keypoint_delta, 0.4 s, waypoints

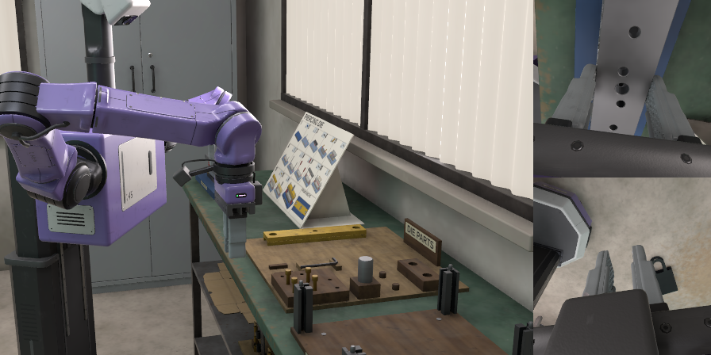R -57 416 1130, 0 100 0, 28 0 -96, 22. L -159 532 2293, 0 100 0, 95 0 30, 50. Base. Camera 1404, 0 25 97, 100 0 0

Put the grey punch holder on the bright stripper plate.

R500500500501499500500500500 L500501500511500502489500494 B500500500
